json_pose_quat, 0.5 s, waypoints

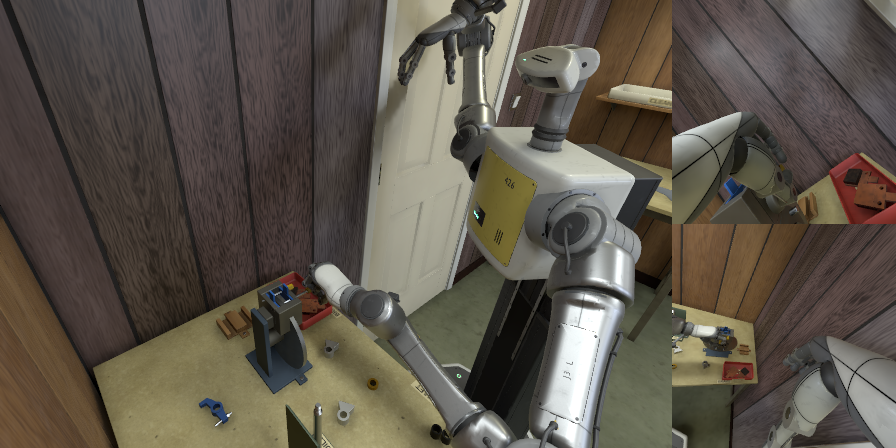R 257 -220 653, 0 0 -100, 100 0 0, 104, tips 9 -10 133, 25 112 135, 7 113 135, -11 113 131. L 556 38 214, 42 -49 -77, -44 63 -64, 4, tips 17 -37 122, 19 -65 123, 7 -49 68, -11 -46 61. Base. Camera 589 696 817, -10 -84 -53, -99 10 3
{"right": {"position": [0.257, -0.220, 0.653], "rotation": [0.001, -0.707, -0.707, 0.001], "gripper": 0.104, "thumb": [0.009, -0.010, 0.133], "index": [0.025, 0.112, 0.135], "middle": [0.007, 0.113, 0.135], "ring": [-0.011, 0.113, 0.131]}, "left": {"position": [0.556, 0.038, 0.214], "rotation": [0.130, -0.293, 0.893, -0.315], "gripper": 0.004, "thumb": [0.017, -0.037, 0.122], "index": [0.019, -0.065, 0.123], "middle": [0.007, -0.049, 0.068], "ring": [-0.011, -0.046, 0.061]}, "base": [0.000, 0.000, 0.000]}

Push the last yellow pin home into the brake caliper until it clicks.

{"right": {"position": [0.256, -0.221, 0.653], "rotation": [0.001, -0.707, -0.707, 0.000]}, "left": {"position": [0.559, 0.018, 0.227], "rotation": [0.193, -0.315, 0.881, -0.296], "gripper": 0.010, "thumb": [0.017, -0.032, 0.122], "index": [0.018, -0.070, 0.124], "middle": [0.006, -0.047, 0.079], "ring": [-0.011, -0.044, 0.071]}, "base": [0.000, 0.000, 0.001]}
